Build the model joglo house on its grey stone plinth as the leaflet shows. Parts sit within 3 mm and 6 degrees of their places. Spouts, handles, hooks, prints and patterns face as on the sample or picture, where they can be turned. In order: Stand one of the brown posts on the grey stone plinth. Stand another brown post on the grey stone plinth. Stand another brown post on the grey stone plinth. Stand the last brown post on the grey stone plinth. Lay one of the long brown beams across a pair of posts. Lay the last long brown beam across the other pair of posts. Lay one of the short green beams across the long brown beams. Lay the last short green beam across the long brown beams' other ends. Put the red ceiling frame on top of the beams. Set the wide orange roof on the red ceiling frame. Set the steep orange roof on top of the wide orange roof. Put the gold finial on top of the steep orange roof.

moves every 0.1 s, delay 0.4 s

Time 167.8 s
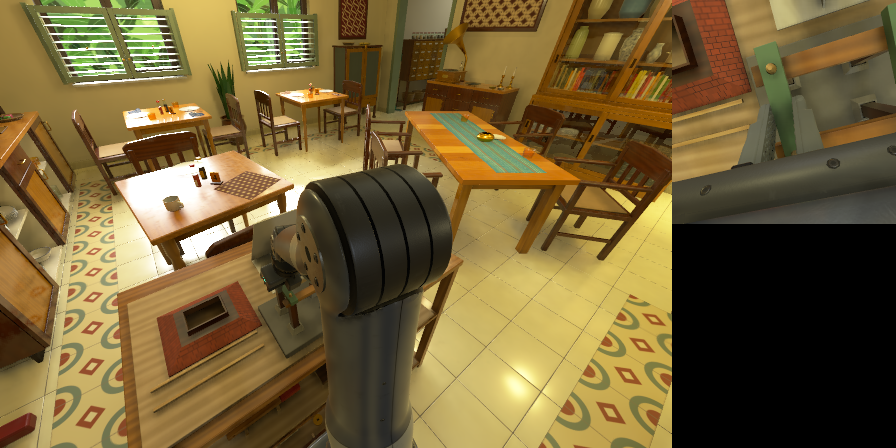C536 R469639365478592532581500558019e510533286

R500497500
hold
hold
hold
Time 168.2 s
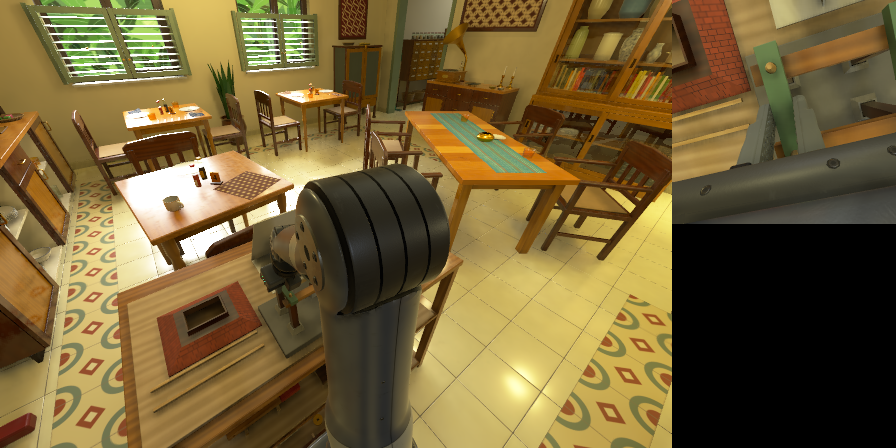C536 R469639365478593531581500558025e510533286

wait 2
R503491497
R504482495
R503472497
R501469499
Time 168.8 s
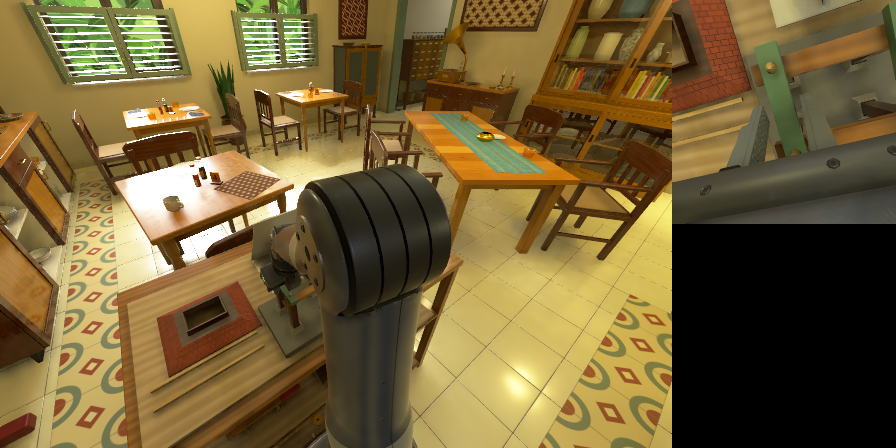C536 R469638365478593531581500558033e510533286

R500480501
R499493502
R499500502
hold
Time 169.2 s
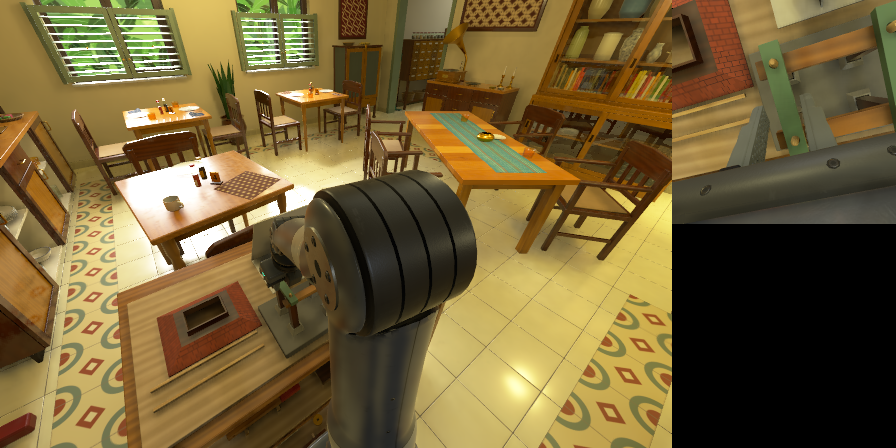C536 R470631363478593531581500558033e513532280

hold
hold
B500498500
B500492500
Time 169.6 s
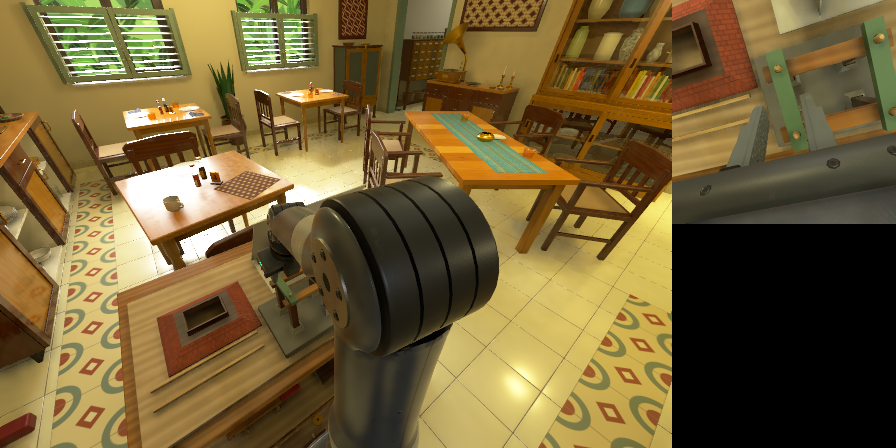C536 R470626364478593531581500558033e513532278

B500484500
B500476500
B500468499
B500461499
B500454499
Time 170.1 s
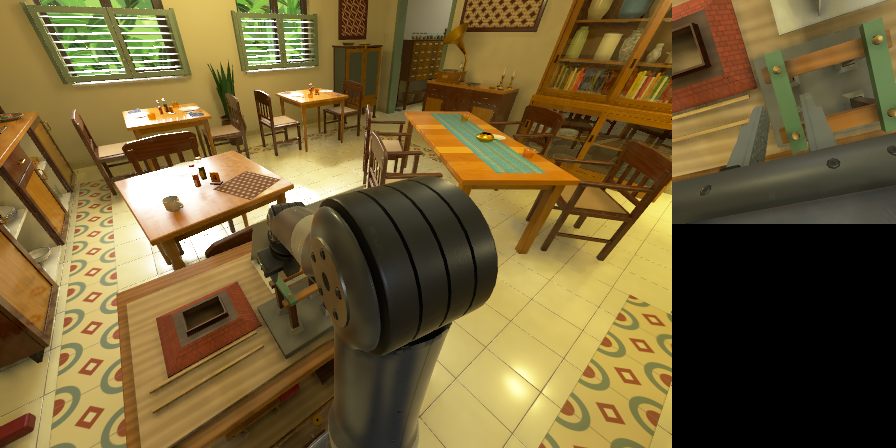C536 R470626364478593531581500558033e514531279

B500449499
B500444499
B500439499
B500436499
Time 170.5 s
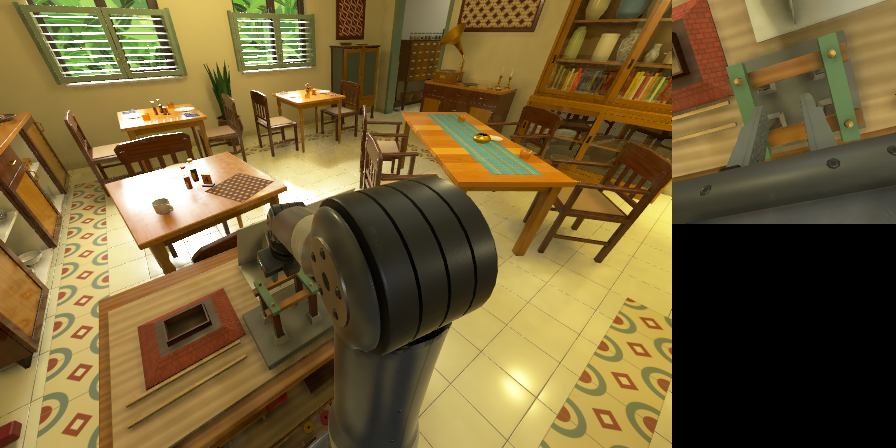C536 R470626364478593531581500558033e514531279

B500432499
B500431499
B500430499
B500431499
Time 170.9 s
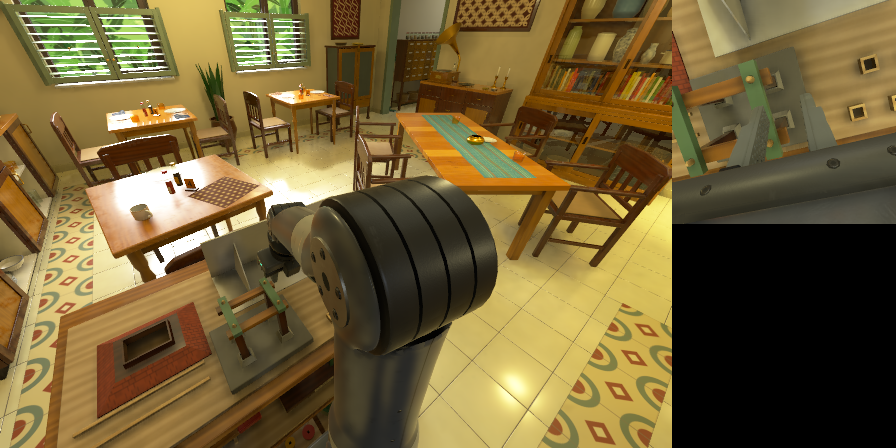C536 R470626364478593531581500558033e517532281

B500431499
B500435499
B500438499
B500443499
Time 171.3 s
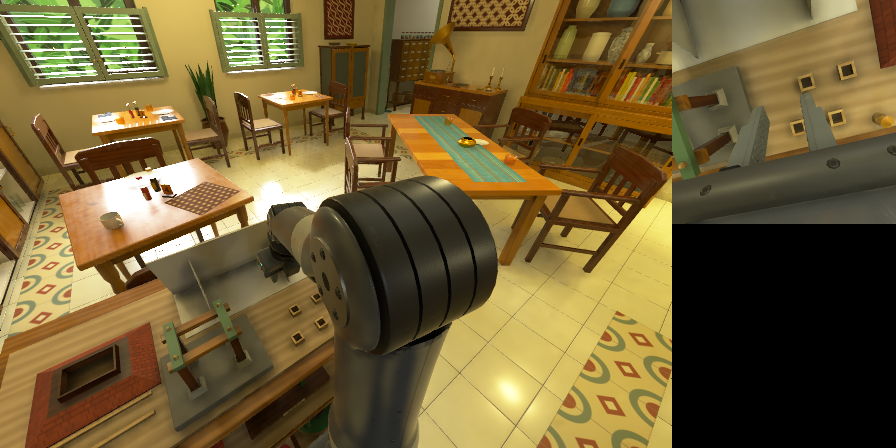C536 R470626364478593531581500558033e513532278

B500448500
B500453500
B500459499
B500466499
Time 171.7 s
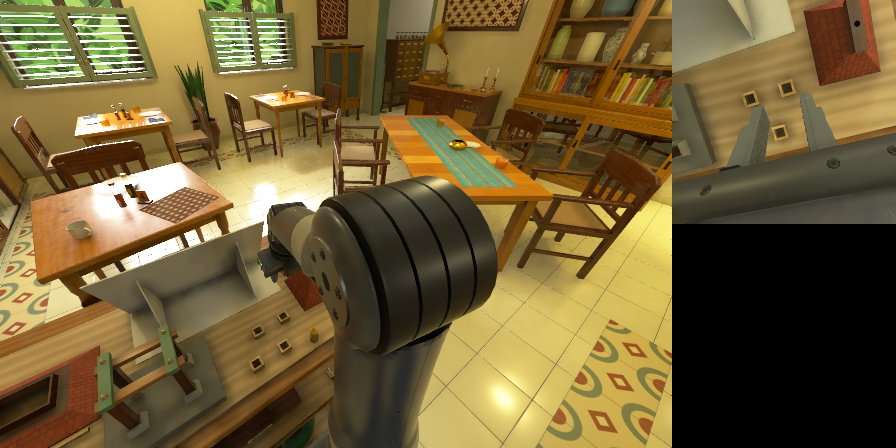C536 R470626364478593531581500558033e513532278

B500474500
B500482500
B500490500
hold
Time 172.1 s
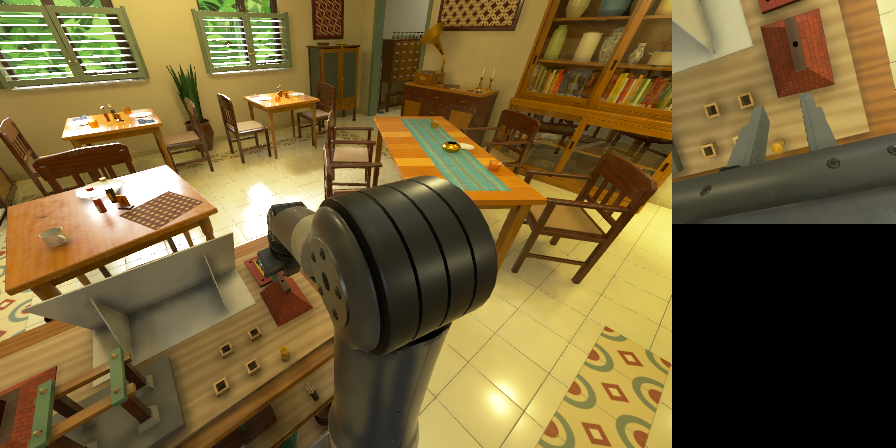C536 R470626364478593531581500558033e513532278

hold
hold
hold
hold
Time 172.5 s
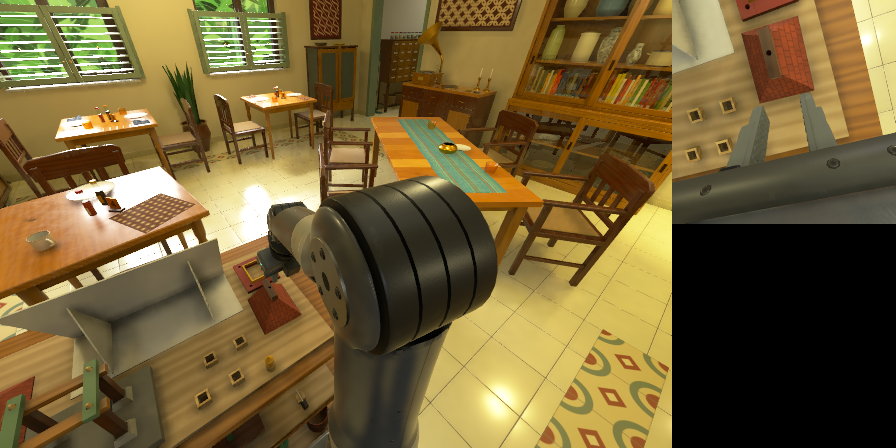C536 R470626364478593531581500558033e513532278

R498503505499500500517
R494507512499500499500
R490513521498500498500
R486518528496500498500
R483522534495500497500
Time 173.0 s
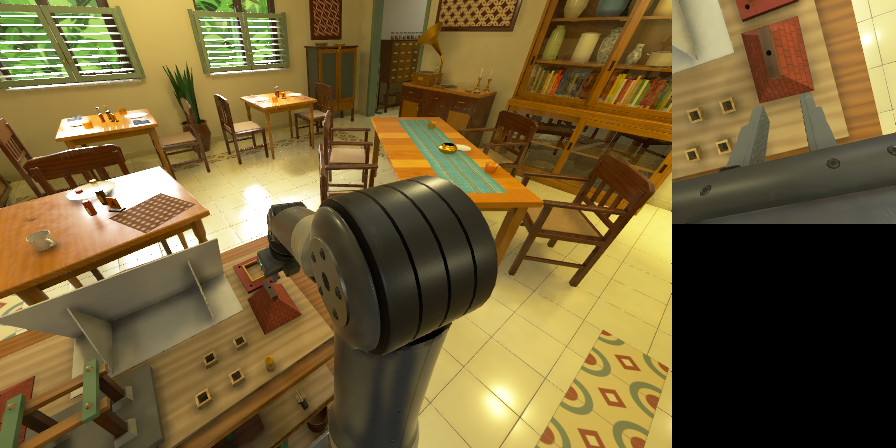C536 R470626364478593531581500558033e513532278

R482523536495500496500
R482523536494500495500
R482523536494499495500
R482524537494500496500
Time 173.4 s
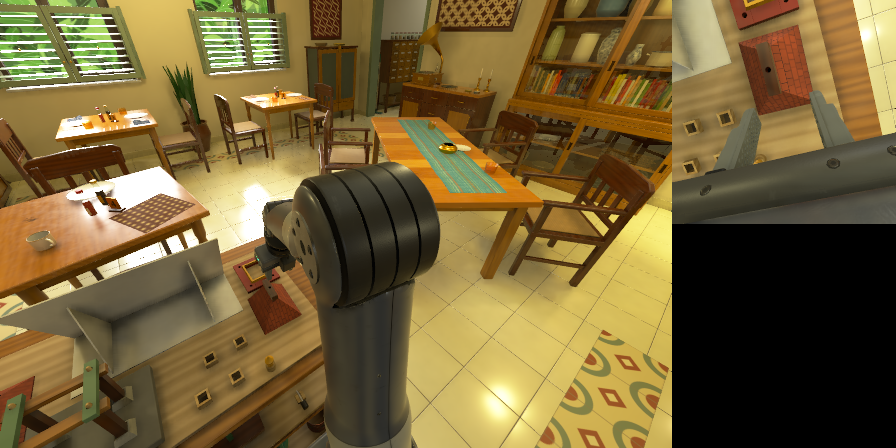C536 R466632373480594527581500558050e508534291

R482523537494500496500
R482523537494500495500
R482523536494500495500
R481523536494500496500
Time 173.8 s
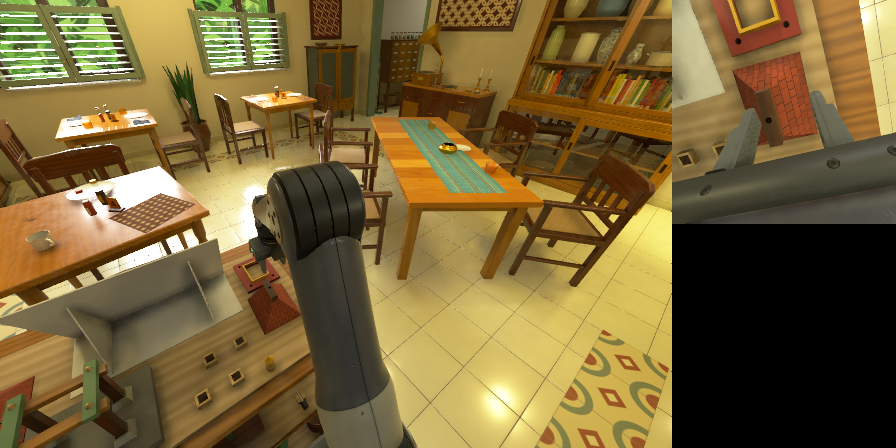C536 R457642389487598518581500559050e497544312

R482523536495500497500
R484523532497499497500
R487521526498499498500
R492516516499500499500
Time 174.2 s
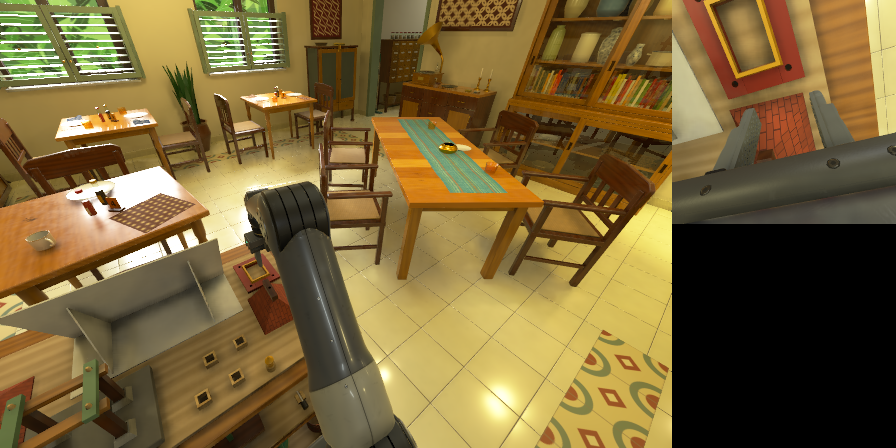C536 R449653405495600507581500558050e487561331

R497511508
R499504502
hold
R500499500
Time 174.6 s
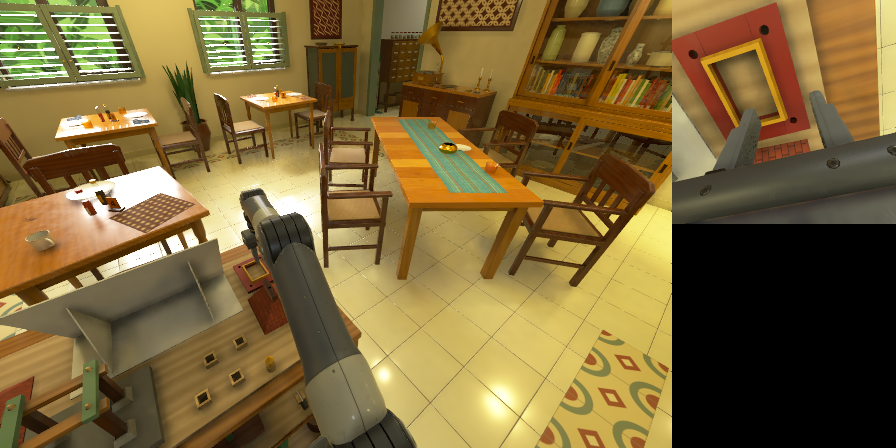C536 R442663419500600500581500559050e480585345

hold
hold
hold
hold
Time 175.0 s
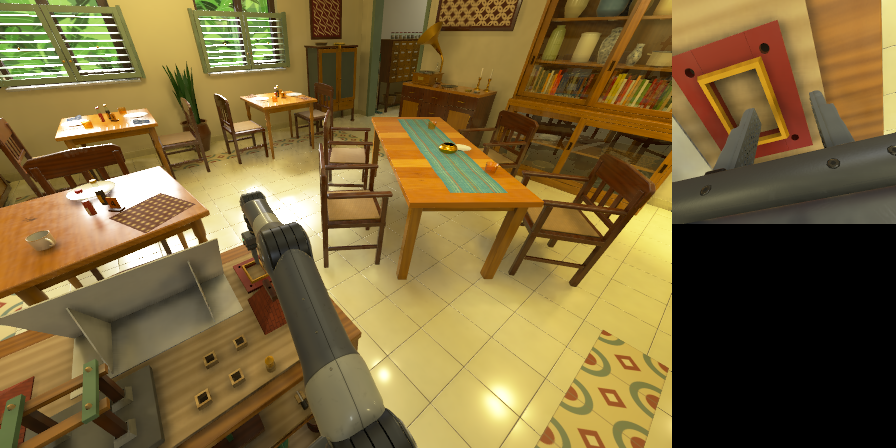C536 R441667421500600500581500559050e479590347

hold
R500498498
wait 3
R502505498
R503511497
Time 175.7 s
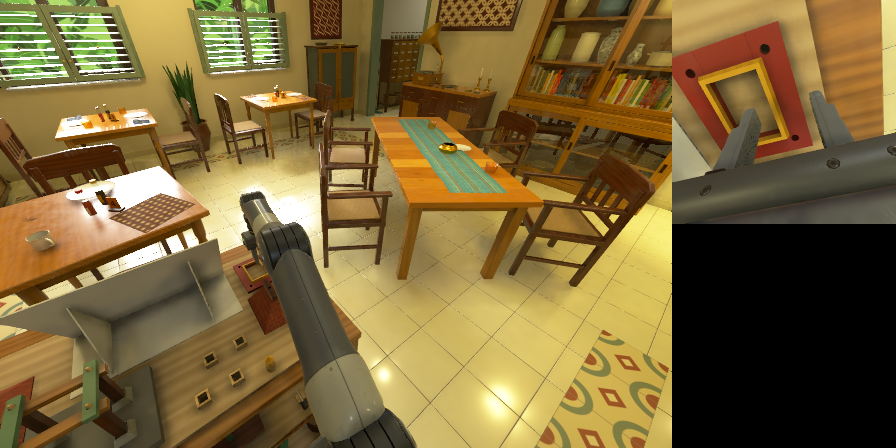C536 R441666421500600500581500559050e479590347

R502516498
R501518499
R501516499
R501511499
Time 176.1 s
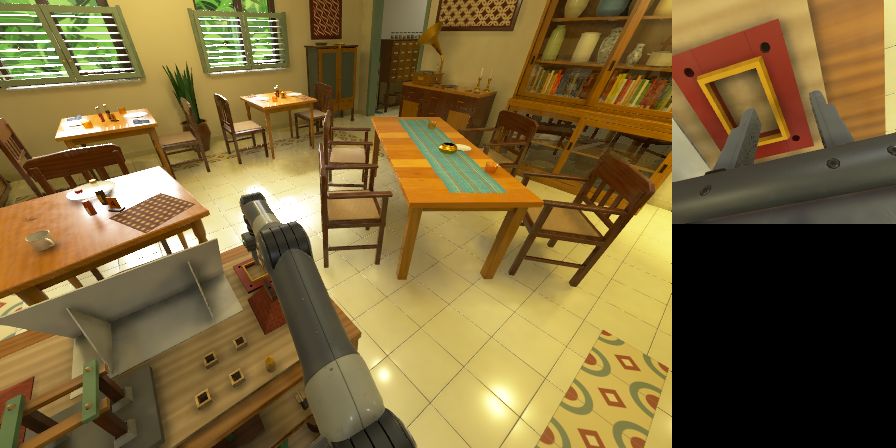C536 R442668421500600500581500559050e479590347

R501505499
hold
hold
hold
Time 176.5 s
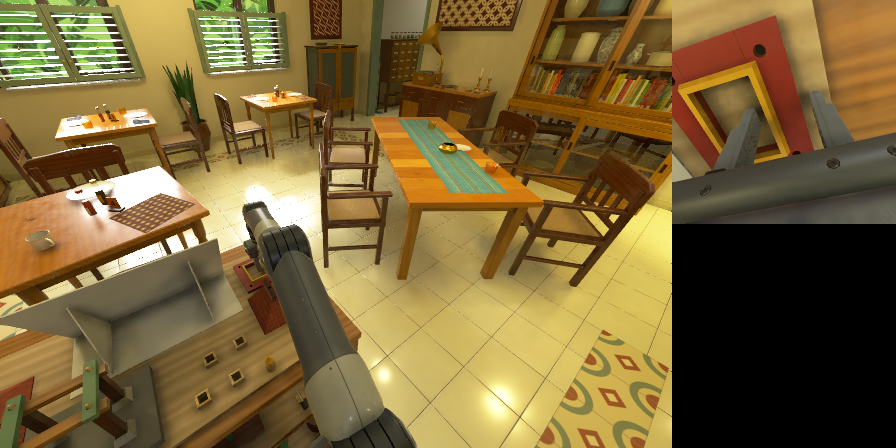C536 R442675420500600500581500559050e479592348

R500499499500500500460
R500499499500500500460
R501499500500500500460
R501499500500500500463
hold
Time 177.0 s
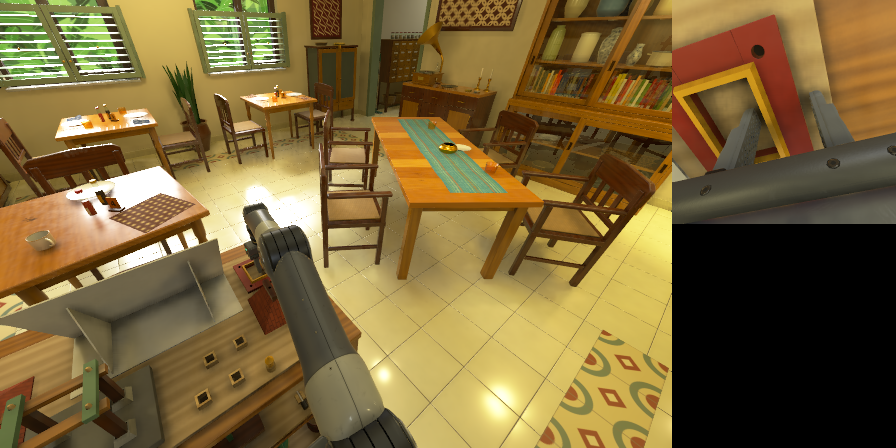C536 R442676420500600500581500559050e478593348

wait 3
R500495499
R502488500
R507478502500498500500
R515469505500496500500
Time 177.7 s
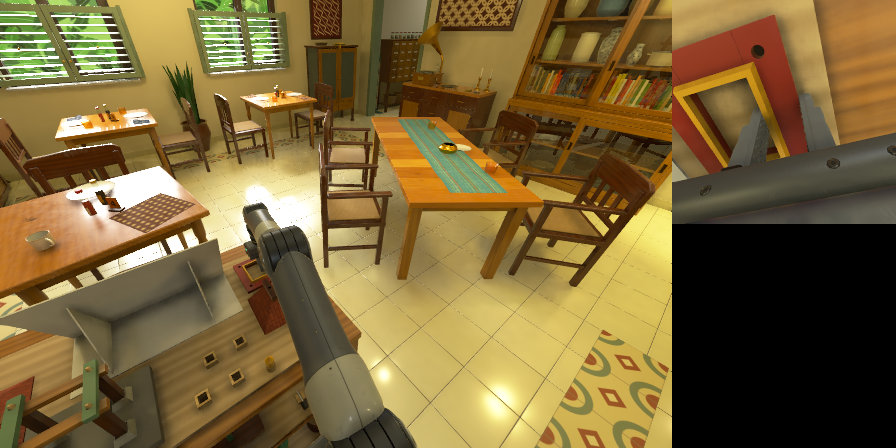C536 R442676420500600500581500559031e478593348

R523462509500493500500
R528459509500490501500
R525459499499489501500
R520459486499489500500
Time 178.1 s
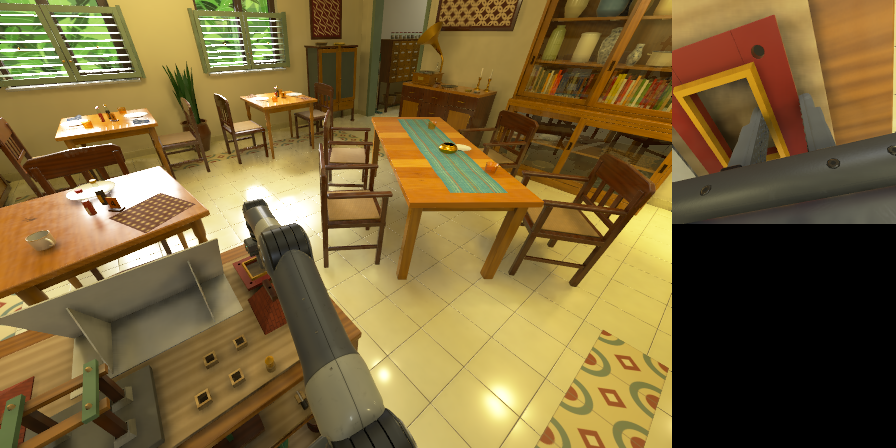C536 R444670421500600500580499561031e481589347

R510462471500488499500
R502468460500487500500
R496472453500486500500
R493476452500485500500
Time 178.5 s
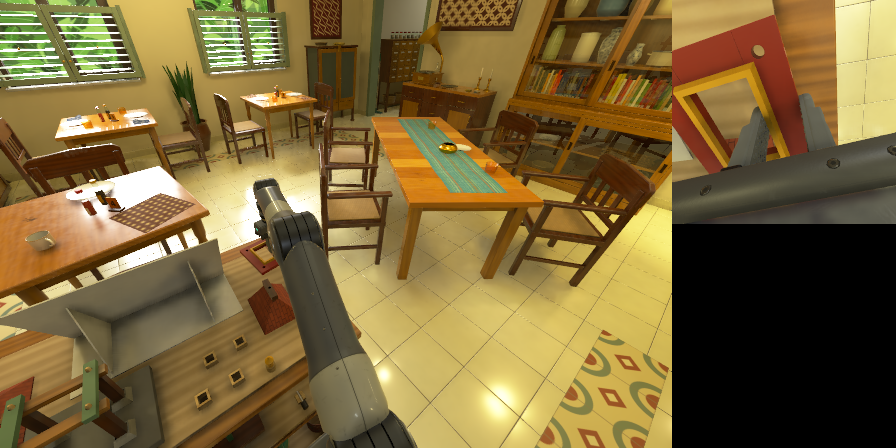C536 R453655423499600500571500570031e486582346

R491480451499485500500
R489481450499485500500
R487483451499484500500
R485484452500484500500
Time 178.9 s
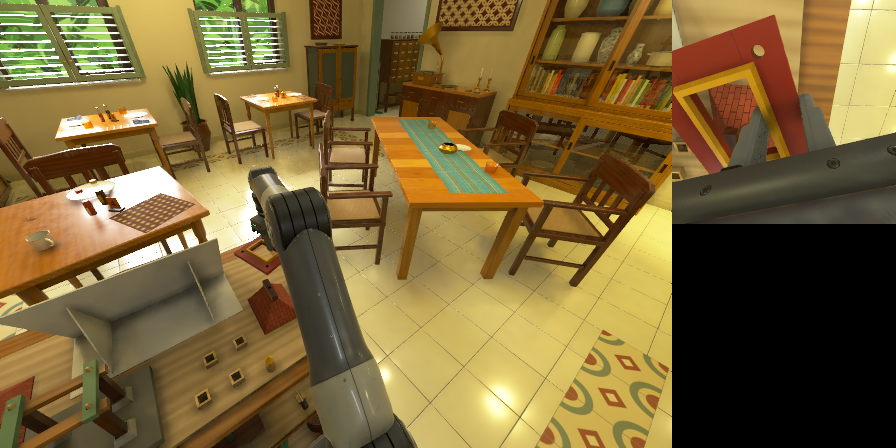C536 R454639405500600501554499584031e489557328

R481485452500484500500
R479487453499484500500
R476489455499483500500
R473489456499483500500
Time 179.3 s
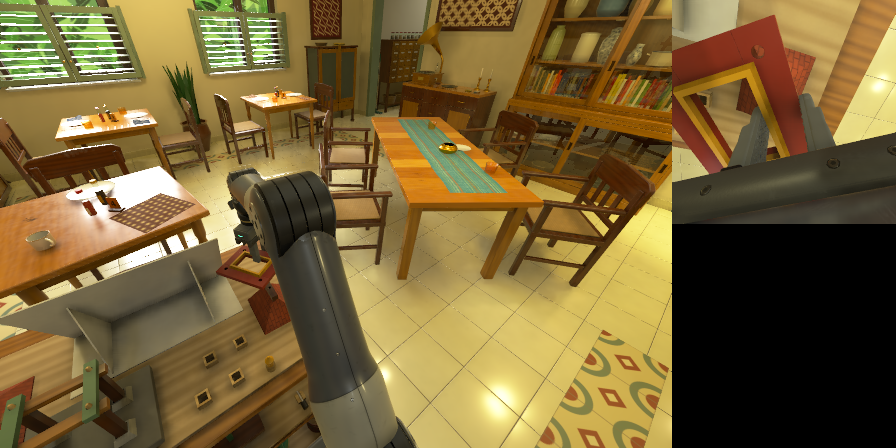C536 R450632386500600500534500594031e490548316

R470490458499484500500
R468492458499484501500
R466494461500484501500
R464495462500484500500
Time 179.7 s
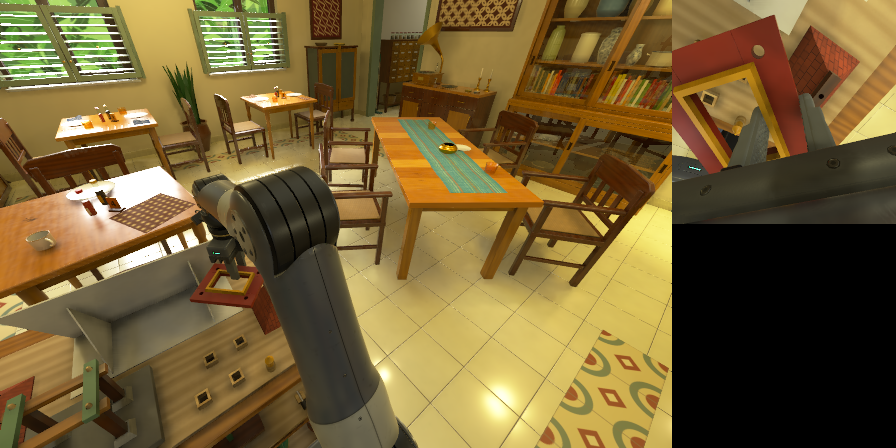C536 R440627366500600501509499600031e490541303

R462496464499485500500
R462497466499486501500
R461498467500486501500
R459499468500487500500
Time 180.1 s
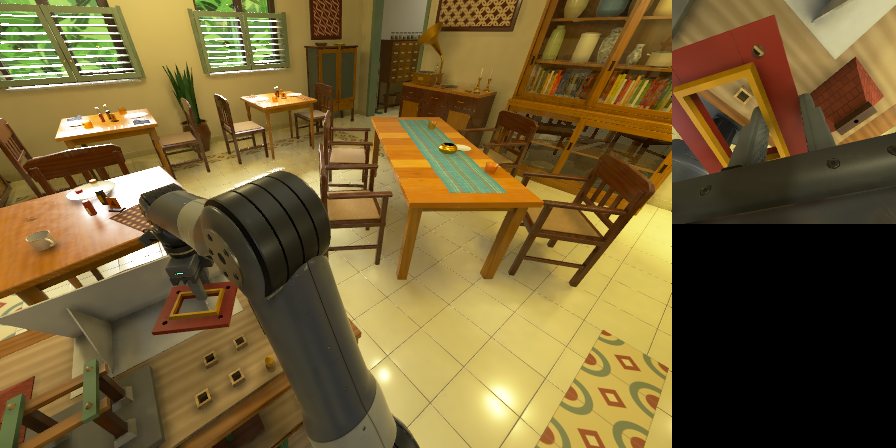C536 R425623347500600501485499599031e487540296

R458499468499487500500
R459500469499488500500
R459501469500489501500
R459503469500490501500
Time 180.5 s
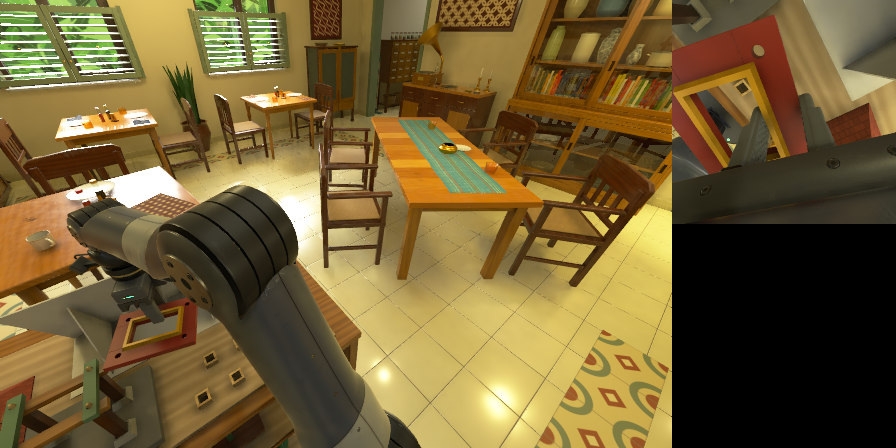C536 R408622332500600501463500593031e479542292

R460506469500494500500
R462510471500497500500
R471514478
R483515487
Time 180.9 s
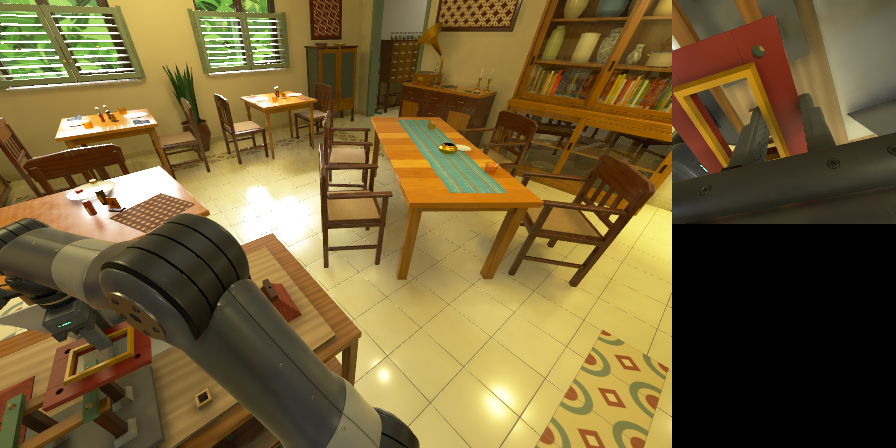C536 R389623318501600500446500584031e467549290

R492511494499500501500
R498506497
R501502499
hold
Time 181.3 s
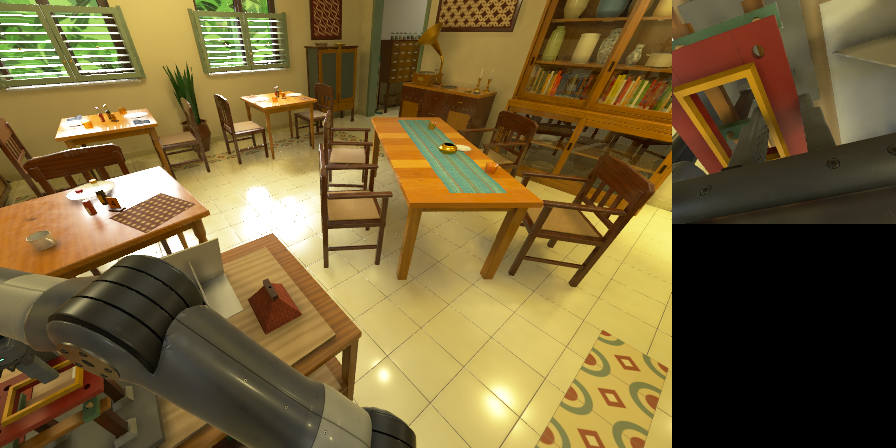C536 R372628306501600501441500581031e454559286

hold
hold
hold
hold
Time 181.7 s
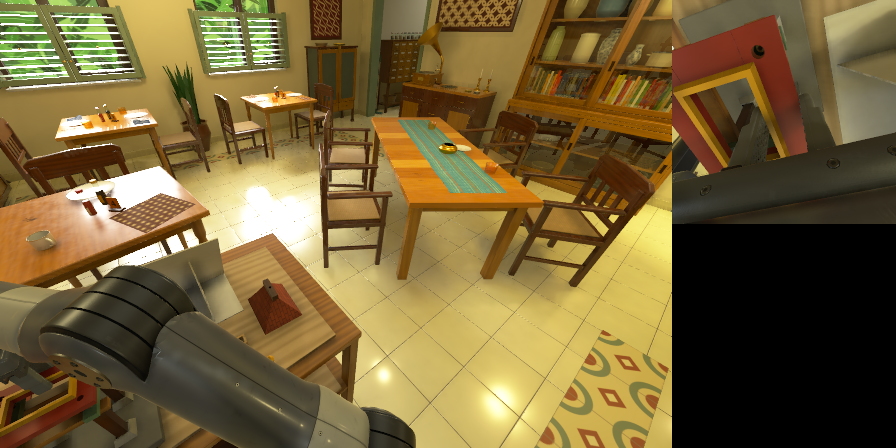C536 R370631304500600500441500580031e451561286

R502498500
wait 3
R502502500
R503506499
R502507499
R502507499
R502508499
R502507500
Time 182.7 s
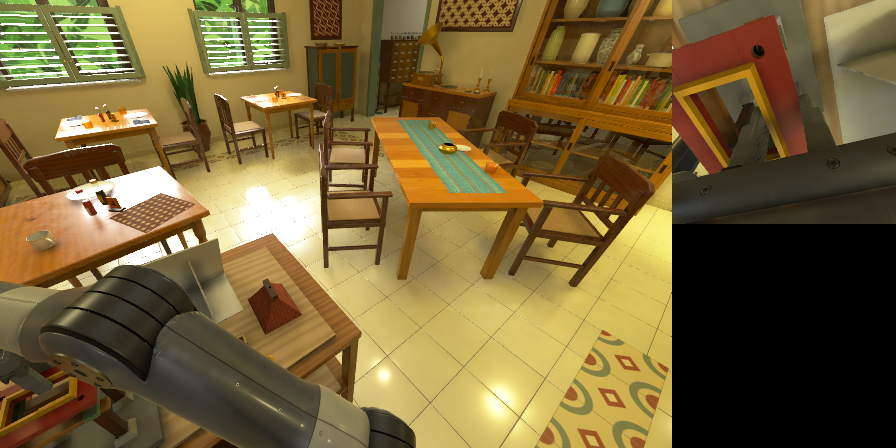C536 R370632304500600500441500581031e451561286

R502504500
hold
hold
R502501500500500500516
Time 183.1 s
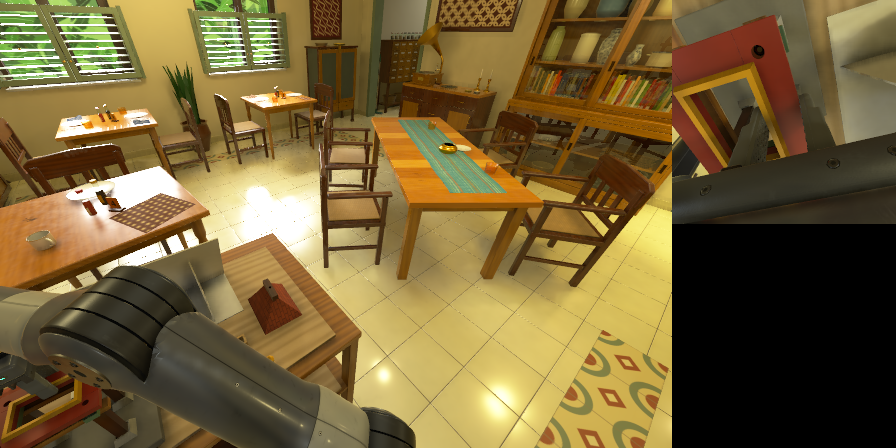C536 R370636304500600500441500581031e451561286

R502499500
hold
hold
hold
hold
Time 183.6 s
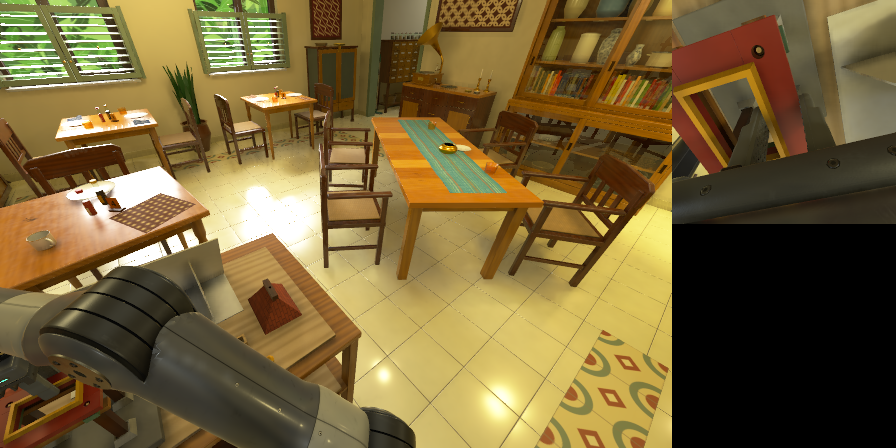C536 R370636304500600500441500581034e451561286

hold
R501489500
R501478500
R501469500
R501466500
R501476500
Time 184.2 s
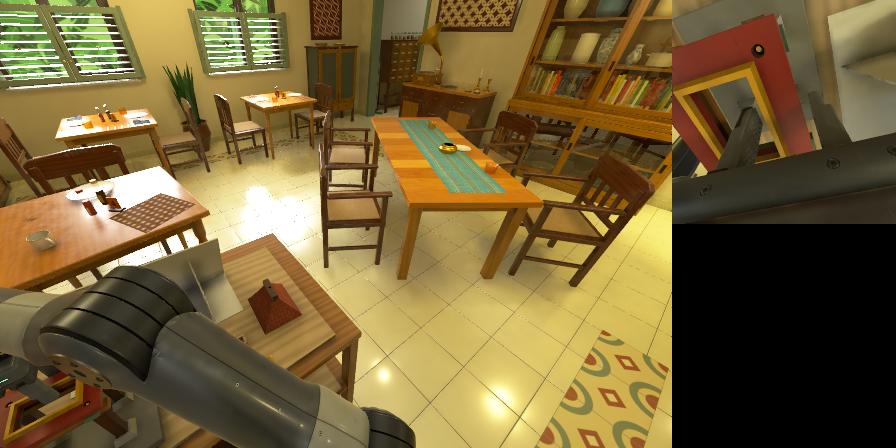C536 R370636304500600500441500581047e451561286

R501489500
hold
hold
hold
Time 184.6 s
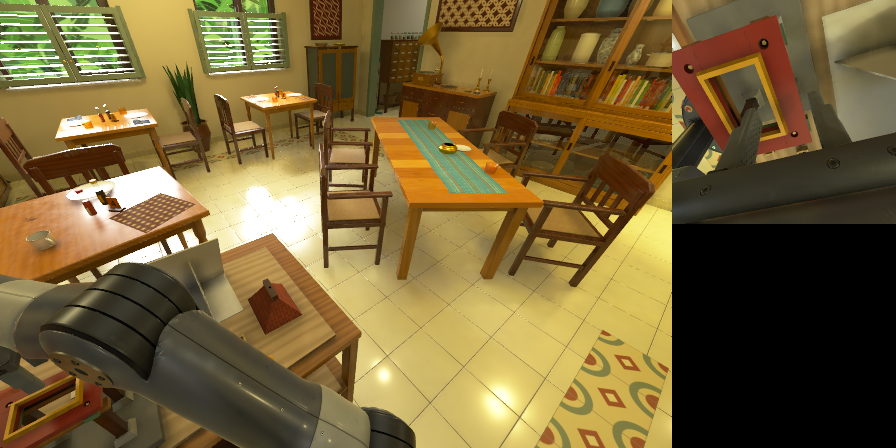C536 R370624304500600500441500581047e453560286

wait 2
B500503500
B500512500
B500524500
B500536500
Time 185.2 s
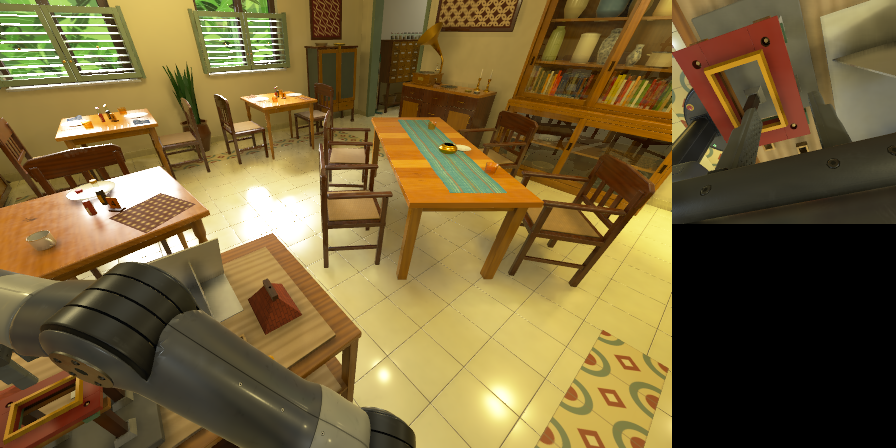C536 R370622304500600500441500581047e453560286

B500546501
B500554501
B500559501
B500562500
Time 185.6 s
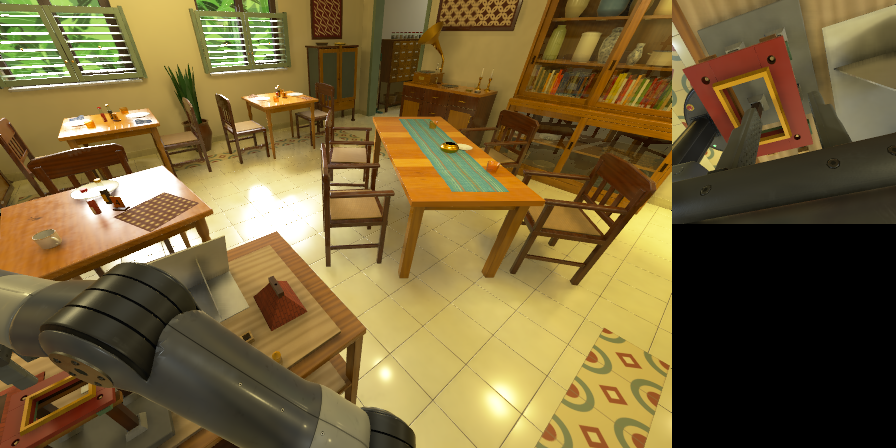C536 R370622304500600500441500581047e454560287

B501562500
B501561501
B500555501
B500549500
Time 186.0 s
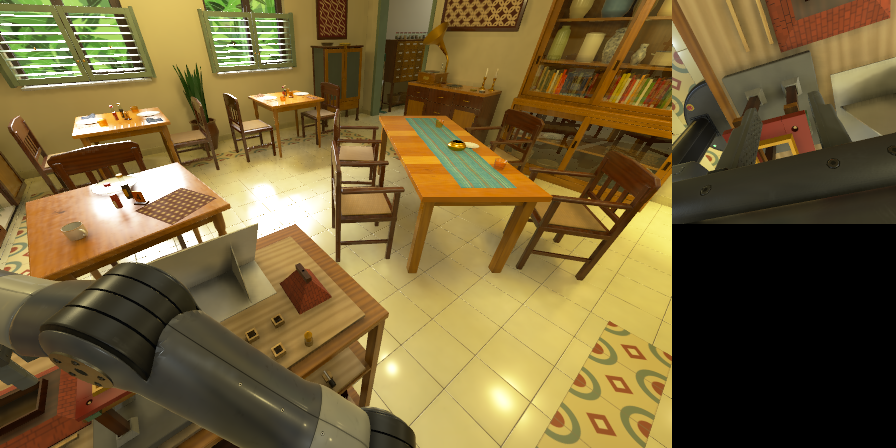C536 R370622304500600500441500581047e455560288

B500539500
B500529501
B500517501
hold
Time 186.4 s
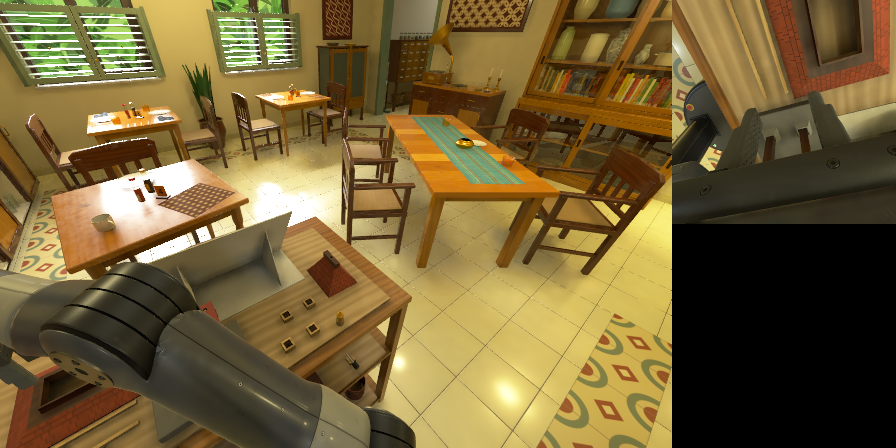C536 R370622304500600500441500581047e455560288

hold
hold
hold
hold
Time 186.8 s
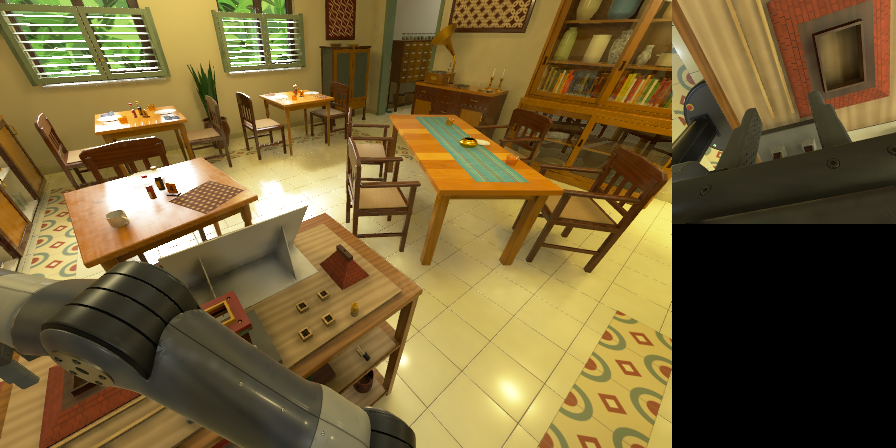C536 R371622304500600500441500581047e454559286

hold
hold
R500505504500500500540
R497512509500500500540
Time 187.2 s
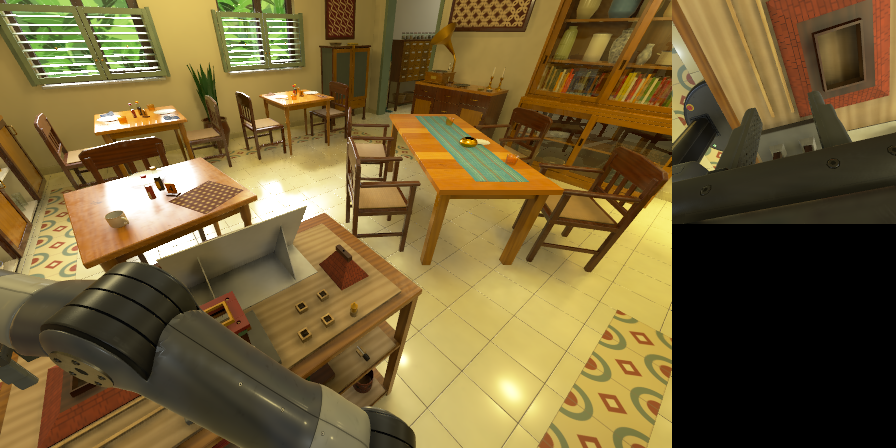C536 R370622304500600500441500581047e453560286

R494521516500500500540
R492528521500500501539
R491533525
R490535526
R489537527
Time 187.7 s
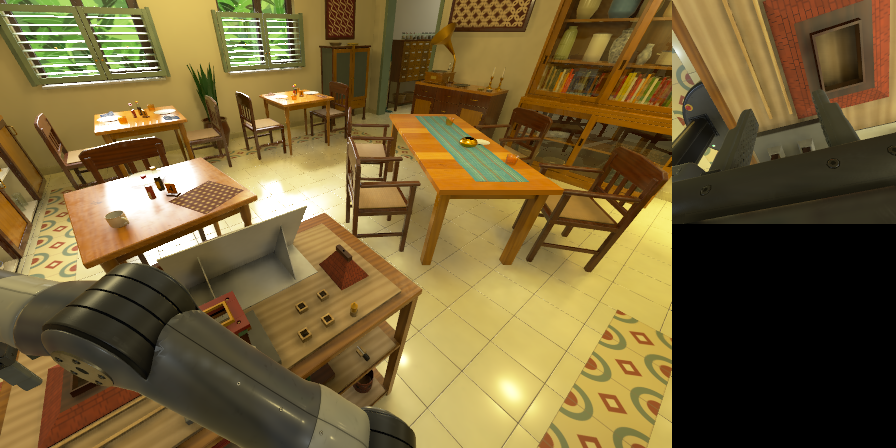C536 R369624306500600500441500581060e451561287

R490536526
R492534522
R493531518
R496523511
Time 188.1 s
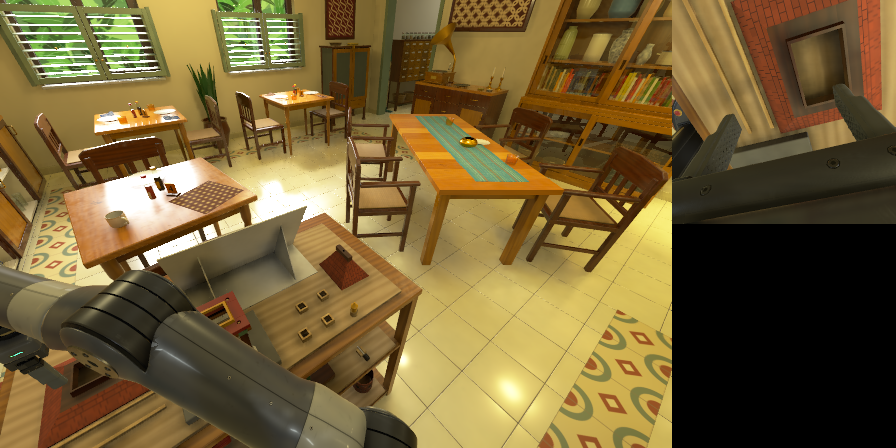C536 R365639316500600500441500581096e446570293

R499515506
R500506502
hold
hold
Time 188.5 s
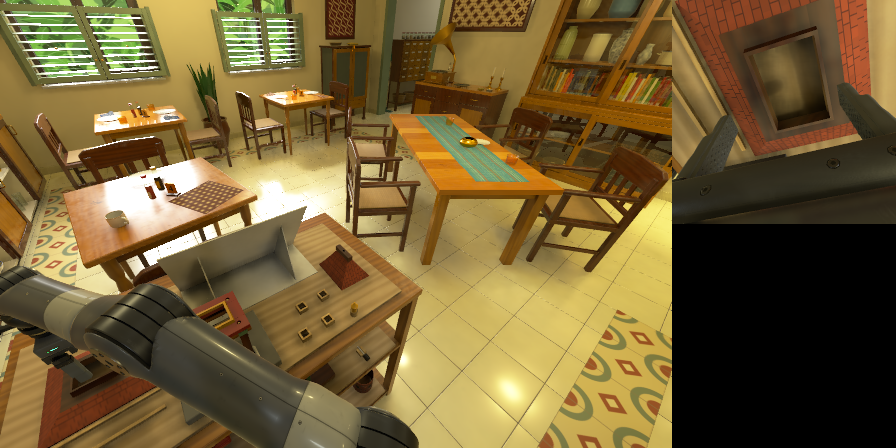C536 R360656327500600500441500581099e439585299

hold
R502504499
R502510499501500500500
R502515499
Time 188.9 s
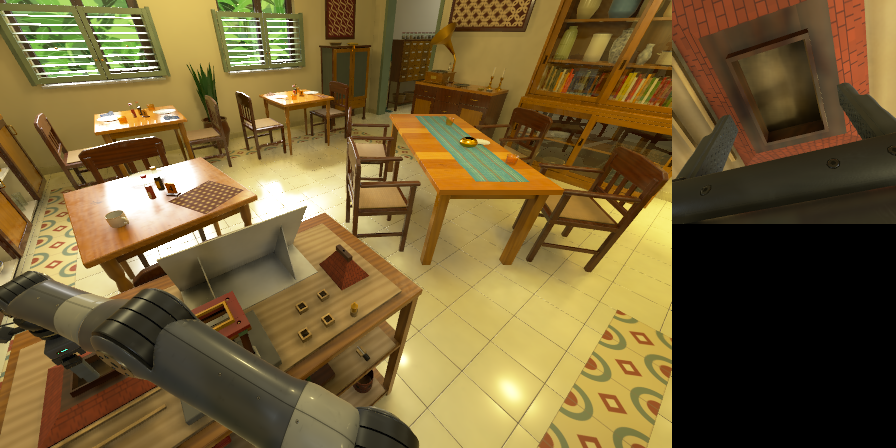C536 R360659328500600500441500581099e439586300

R502518499
R501515500
R501510500
R501504500500500501500
hold
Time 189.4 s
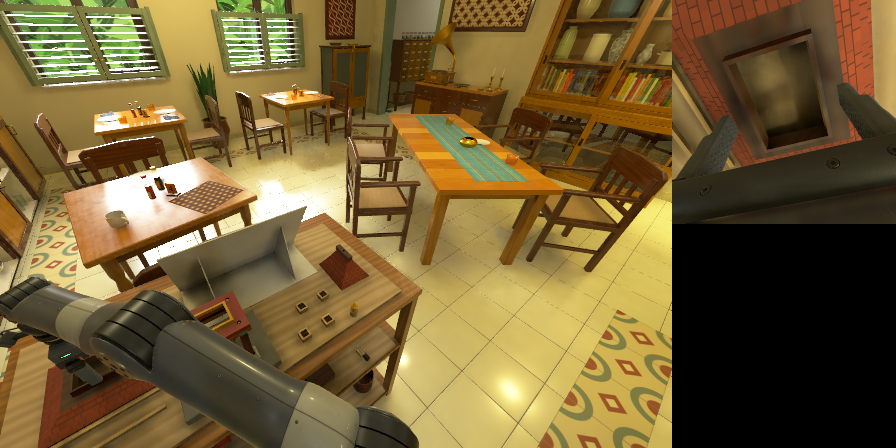C536 R360663328500600501441499581099e438587300

hold
hold
R501499500500500500460
R501499500500500500460
